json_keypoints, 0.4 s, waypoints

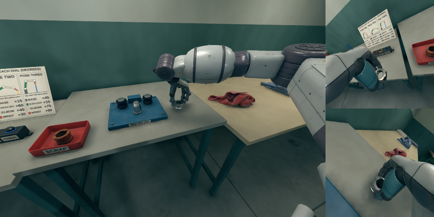R 730 -434 45, 1 1 -100, 10 -100 0, 57, tips 22 19 153, 29 97 155, 6 96 155. L 669 406 170, 0 0 -100, -99 -17 0, 44, tips 22 -25 153, 30 -89 155, 6 -89 155. Camera 255 -45 398, 72 -42 -56, -51 -86 0
{"right": {"points": [728.6, -434.4, 165.3, 726.1, -395.6, 45.4, 733.5, -471.9, 45.1], "thumb": [21.8, 19.3, 153.4], "index": [29.4, 96.8, 154.6], "middle": [5.7, 96.0, 154.7]}, "left": {"points": [668.6, 406.4, 290.2, 637.7, 400.7, 170.1, 700.7, 411.6, 170.3], "thumb": [21.7, -24.8, 153.4], "index": [29.8, -89.2, 155.0], "middle": [5.7, -89.2, 154.7]}}

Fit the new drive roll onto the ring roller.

{"right": {"points": [728.2, -434.5, 163.3, 726.2, -404.7, 43.7, 732.6, -461.2, 43.0], "thumb": [21.8, 30.1, 151.7], "index": [29.6, 87.5, 154.0], "middle": [5.5, 89.6, 153.4]}, "left": {"points": [668.3, 406.5, 290.6, 644.5, 401.8, 170.5, 693.3, 410.8, 170.7], "thumb": [23.5, -51.7, 147.4], "index": [29.1, -72.3, 150.4], "middle": [5.9, -81.4, 152.4]}}
